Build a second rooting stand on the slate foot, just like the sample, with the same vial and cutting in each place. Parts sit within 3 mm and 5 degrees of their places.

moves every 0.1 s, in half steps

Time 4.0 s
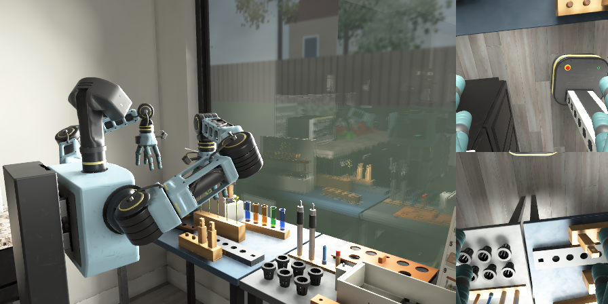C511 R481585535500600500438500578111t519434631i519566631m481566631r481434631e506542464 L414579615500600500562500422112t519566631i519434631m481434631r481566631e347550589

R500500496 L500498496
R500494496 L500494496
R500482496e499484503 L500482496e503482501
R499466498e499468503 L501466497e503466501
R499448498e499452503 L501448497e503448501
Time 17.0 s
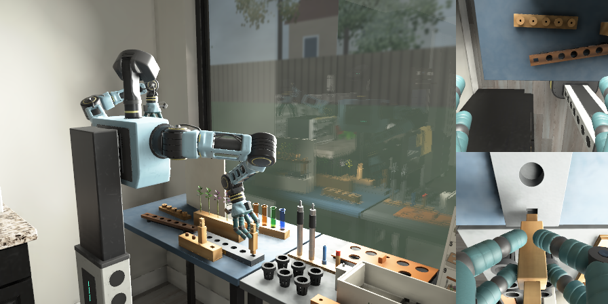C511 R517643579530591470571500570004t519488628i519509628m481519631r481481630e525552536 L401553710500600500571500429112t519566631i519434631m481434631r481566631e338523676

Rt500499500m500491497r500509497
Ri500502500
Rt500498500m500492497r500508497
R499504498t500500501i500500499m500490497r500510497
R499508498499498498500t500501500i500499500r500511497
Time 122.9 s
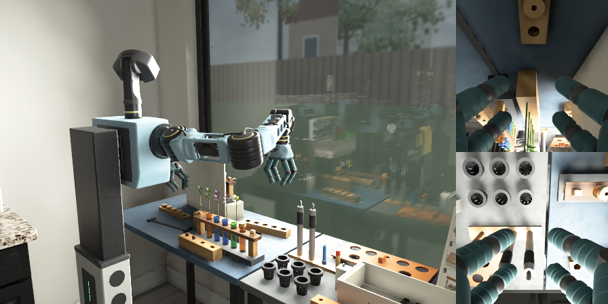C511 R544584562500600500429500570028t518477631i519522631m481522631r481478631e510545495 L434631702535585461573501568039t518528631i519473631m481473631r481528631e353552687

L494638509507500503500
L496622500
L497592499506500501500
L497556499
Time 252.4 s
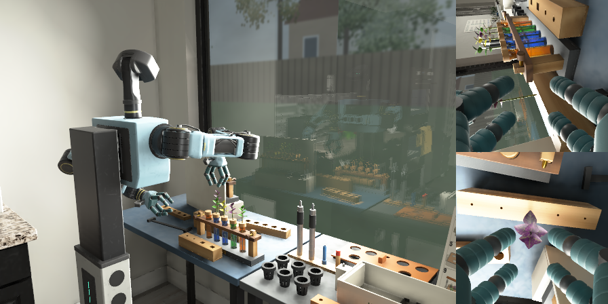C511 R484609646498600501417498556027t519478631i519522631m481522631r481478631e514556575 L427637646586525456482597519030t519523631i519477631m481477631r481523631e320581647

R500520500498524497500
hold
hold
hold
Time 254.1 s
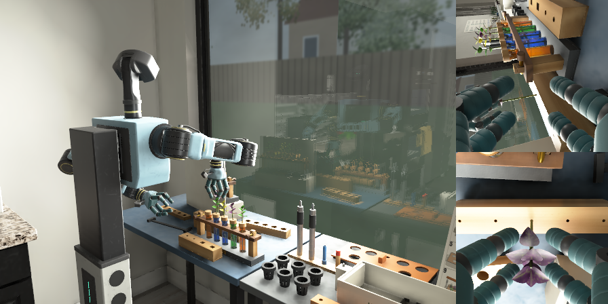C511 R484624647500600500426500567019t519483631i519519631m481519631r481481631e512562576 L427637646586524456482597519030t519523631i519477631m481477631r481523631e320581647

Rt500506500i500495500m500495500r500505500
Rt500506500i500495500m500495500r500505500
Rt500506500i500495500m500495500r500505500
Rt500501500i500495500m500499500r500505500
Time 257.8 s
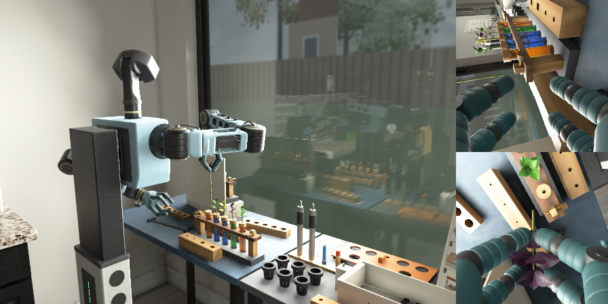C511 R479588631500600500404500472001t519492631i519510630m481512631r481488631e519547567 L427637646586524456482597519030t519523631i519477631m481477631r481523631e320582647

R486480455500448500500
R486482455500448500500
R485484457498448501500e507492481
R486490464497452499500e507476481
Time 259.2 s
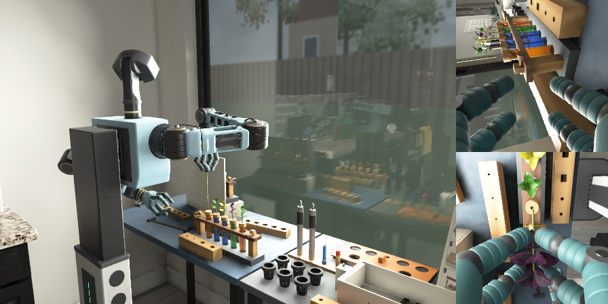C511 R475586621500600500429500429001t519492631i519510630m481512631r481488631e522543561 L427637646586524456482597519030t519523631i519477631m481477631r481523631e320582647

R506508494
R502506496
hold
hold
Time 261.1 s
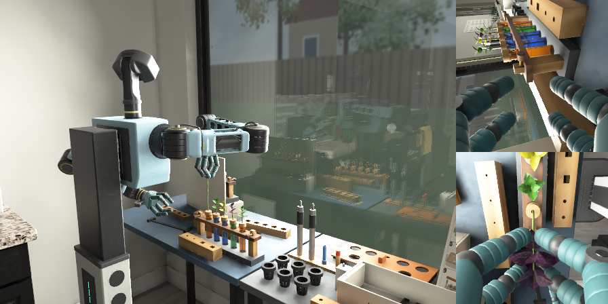C511 R476592621500600500429500429002t519492631i519510630m481512631r481488631e522546561 L427637646586525456482597519030t519523631i519477631m481477631r481523631e320582647

R491594501
R496610498497500495500
R500618496499500498500
R500616493
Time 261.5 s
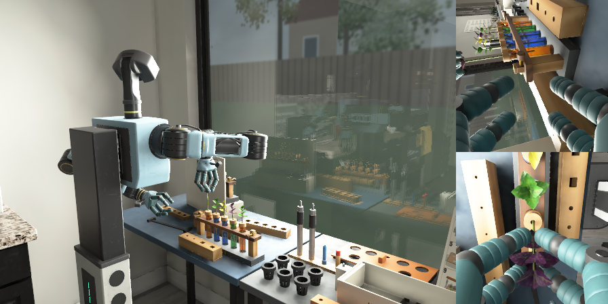C511 R475608621503600497429500429002t519492631i519510630m481513631r481488631e521553563 L427637646586525456482597519030t519523631i519477631m481477631r481523631e320582647

R500600493
R500576493t499505498i501492496m501490496r501510496e494528499
R500546496t500502500i500497499m500497499r500503499
Rt500499500i500501500m500501500r500499500
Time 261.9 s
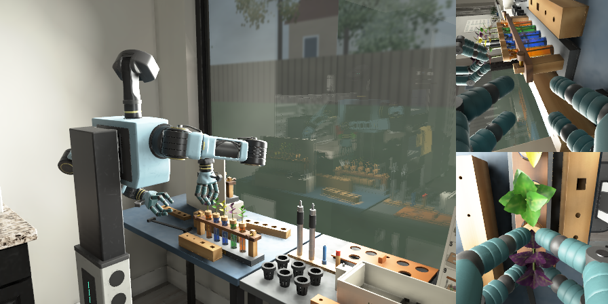C511 R475623621503600497429500429003t519491631i519511630m481513631r481488631e520559562 L427637646586525456482597519030t519523631i519477631m481477631r481523631e320581647

Rt500497500i500503500m500503500r500497500
Rt500495500i500505500m500505500r500495500
Rt499490500i500508500m500507500r500493500
Rt499490500m500507500r500494500
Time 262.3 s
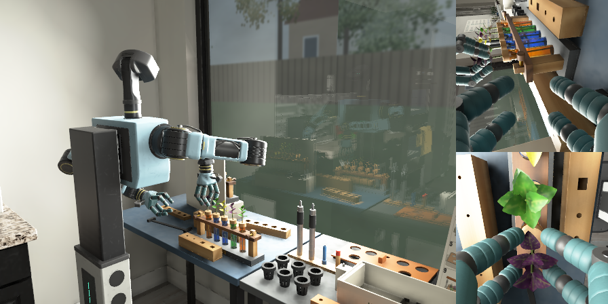C511 R475623621503600497429500429016t519484631i519517631m481519631r481482631e520559562 L427637646586524456482597519030t519523631i519477631m481477631r481523631e320582647

Rt499495500i500503501m500502500r500499500
Rt500499500m500498500
Rt500502500
Ri500498500m500499500
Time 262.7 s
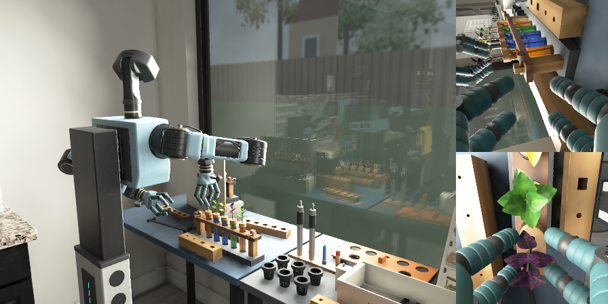C511 R475623621503600498429500429020t518482631i519518631m481519631r481482631e520559562 L427637646586524456482597519030t519523631i519477631m481477631r481523631e320582647

Rt500505498i500493497m500494498r500507498
Rt500506498i500491497m500492497r500509497
Rt500499500i500501500m500500501r500499500
hold
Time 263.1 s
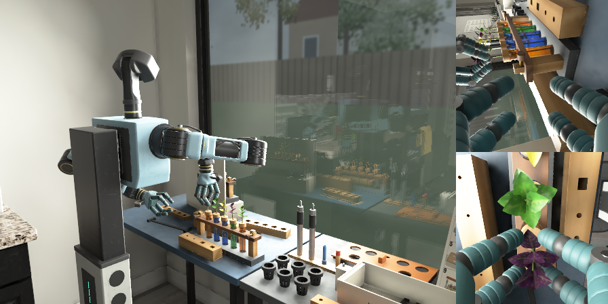C511 R475623621503600498429500429011t518486630i519513629m481514630r481487629e520559562 L427637646586525456482597519030t519523631i519477631m481477631r481523631e320582647

Rt500496502i500506502m500504502r500494502
Rt500498501i500503501r500497501
Rm500501500
R501494497t500496500i500504500m500504500r500496500 L505500492
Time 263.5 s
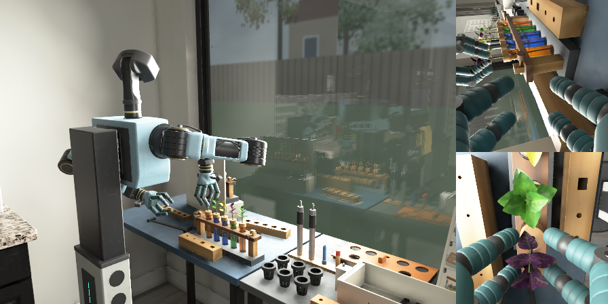C511 R475623621503600498429500429020t518481631i519518631m481518631r481482631e520559562 L427637646586525456482597519030t519523631i519477631m481477631r481523631e320582647

R499476498 L521504470
R499454498 L540508444
R499438498i500502500 L556510420500498500500
R501426497 L565512409
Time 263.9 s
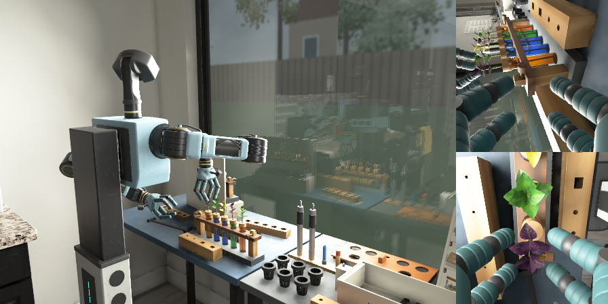C511 R475618621503600498429500429027t518478631i519521631m481521631r481478631e520557562 L432638639586524456482597519030t519523631i519477631m481477631r481523631e321585646

R501410497 L570512401
R499398498 L569512404501498502500
R499402498 L562510415
R499418498 L555508430e536538494
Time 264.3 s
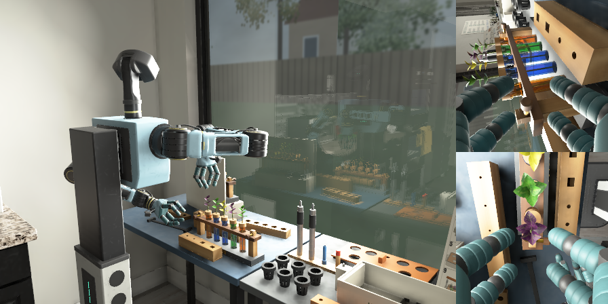C511 R475603621503600498429501429028t518478631i519522631m481522631r481478631e521551562 L443640625587524457482597518030t519523631i519477631m481477631r481523631e327592644

R499448498 L548506441
L541504453500500500500
L527502468
hold
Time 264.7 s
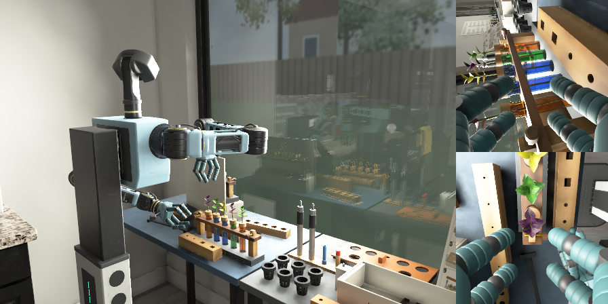C511 R475596621503600498429500429028t518478631i519522631m481522631r481478631e521548563 L450641617587524458482597518030t519523631i519477631m481477631r481523631e332597643

hold
hold
hold
L512500511
L522500524
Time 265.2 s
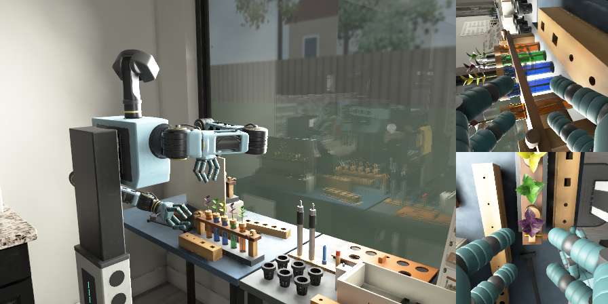C511 R475596621503600498429500429028t518478631i519522631m481522631r481478631e521548563 L451641616587525457482597519030t519523631i519477631m481477631r481523631e333597644

L529500531
L527500528
L519500519
hold
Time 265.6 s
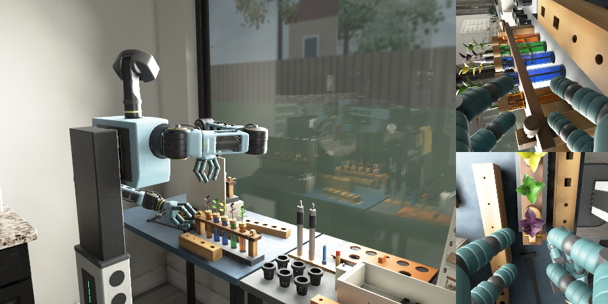C511 R475596621503600498429500429028t518478631i519522631m481522631r481478631e521548563 L455641621587525457482597518030t519523631i519477631m481477631r481523631e337599646

hold
Lt500494500i500506500m500505500r500495500
Lt500497500i500502500m500502500r500499500
Lt500495499i500507499m500507499r500493499
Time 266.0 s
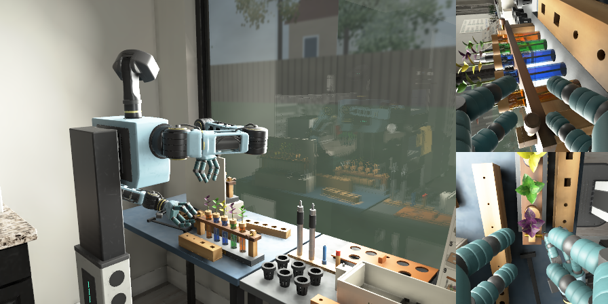C511 R475596621503600498429500429028t518478631i519522631m481522631r481478631e521548563 L456641622587525457482597519023t519520631i519480631m481479631r481521631e337599647

Lt500495500i500505500m500504500r500496500
Lm500504500r500496500
Lt500496501i500504501m500503501r500497501
Lt500497500i500504500m500504500r500496500
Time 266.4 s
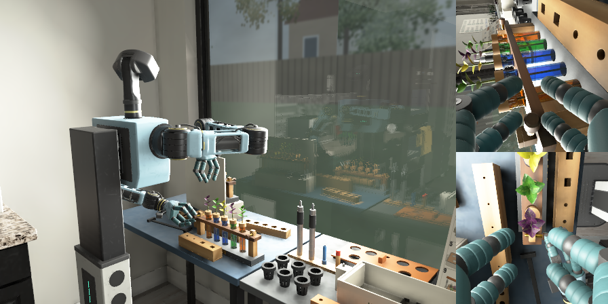C511 R475596621503600498429500429028t518478631i519522631m481522631r481478631e521548563 L456641622587525457482597519014t519515631i519485631m481484631r481516631e337599647

Lm500504500r500496500
Lt500496499i500504499m500504499r500496499
Lt500495498i500506498m500506498r500494498
Li500506498m500507498r500493498
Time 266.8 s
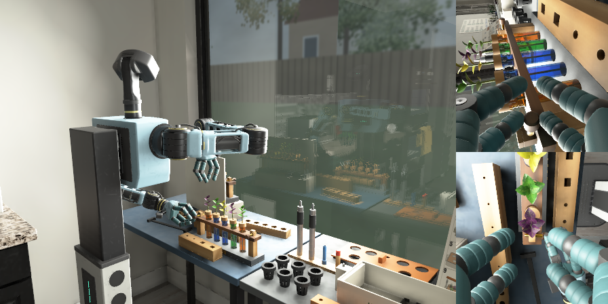C511 R475596621503600498429500429028t518478631i519522631m481522631r481478631e521548563 L456641622587525457482597519005t519510630i519489630m481486631r481514631e337599647

Lt500502501i500499501m500503500r500497500
hold
L501498497m500503500r500497500
L504498495m500504499r500496499
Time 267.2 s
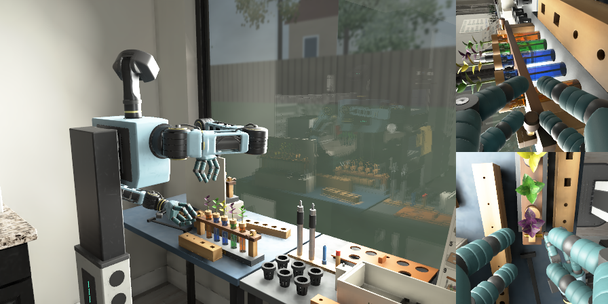C511 R475596621503600498429500429028t518478631i519522631m481522631r481478631e521548563 L456641622587525457482597519006t519512631i519489631m481485632r481514632e337599647

L507498496
L506500498t500506500i500494500m500499499r500501499
Lt500511500i500488500m500492499r500508499
Lm500490499r500509499
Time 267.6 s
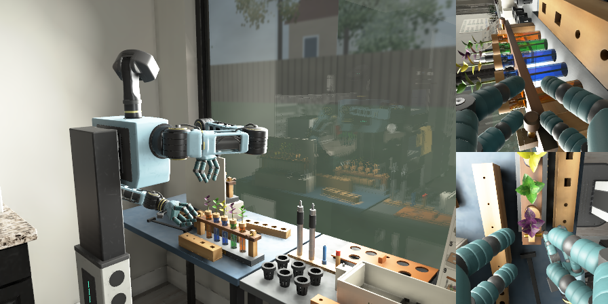C511 R475596621503600498429500429028t518478631i519522631m481522631r481478631e521548563 L457641621587525457482597518017t519517631i519484631m481484631r481516631e338600647

hold
Lm500497500
Lr500501500
hold
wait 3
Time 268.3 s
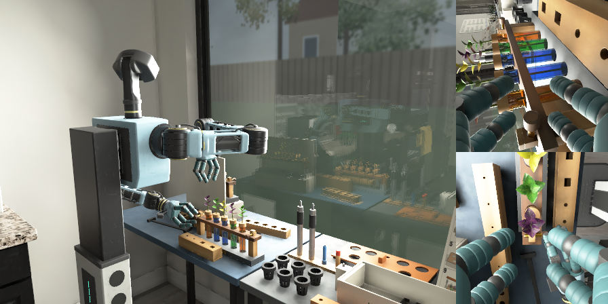C511 R475596621503600498429500429028t518478631i519522631m481522631r481478631e521548563 L457641621587525457482597519030t519523631i519477631m481477631r481523631e338600647

L485500484
L466498472
L446490482
L429478504
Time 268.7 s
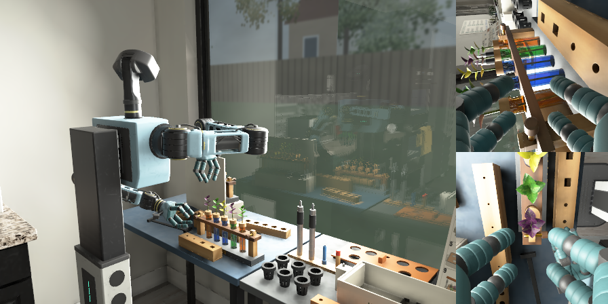C511 R475596621503600498429500429028t518478631i519522631m481522631r481478631e521548563 L452641619587525458481597519030t519523631i519477631m481477631r481523631e334598645

L417468534
L410460552
L413460557e435428499
L426464552e447436495
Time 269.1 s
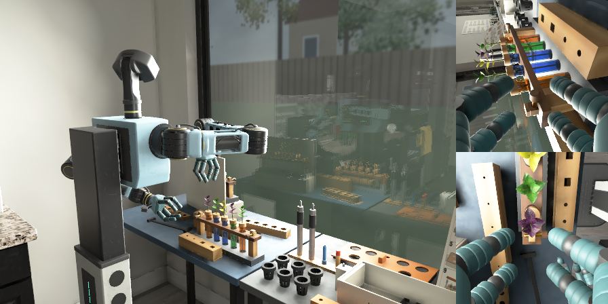C511 R475596621503600498429500429028t518478631i519522631m481522631r481478631e521548563 L439636626587525457481596519030t519523631i519477631m481477631r481523631e323587646

L450474534499500498500e465458494
hold
hold
hold
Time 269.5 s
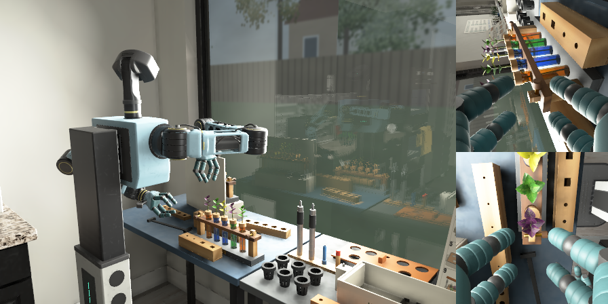C511 R475596621503600498429500429028t518478631i519522631m481522631r481478631e521548563 L433633630587525457481597518030t519523631i519477631m481477631r481523631e319582645

hold
hold
hold
hold
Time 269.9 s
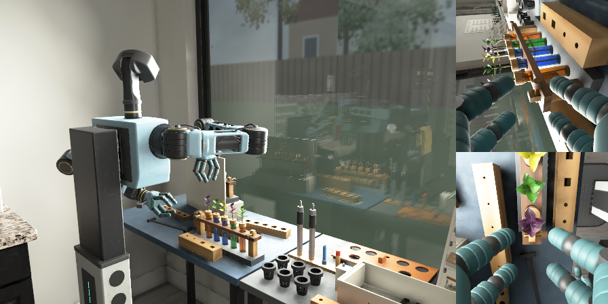C511 R475596621503600498429500429028t518478631i519522631m481522631r481478631e521548563 L433633630587525457482597518030t519523631i519477631m481477631r481523631e319582645

hold
hold
hold
hold
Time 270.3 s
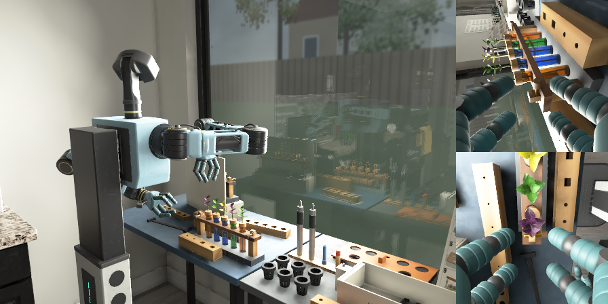C511 R475596621503600498429500429028t518478631i519522631m481522631r481478631e521548563 L433633630587525457482597518030t519523631i519477631m481477631r481523631e319582645

done
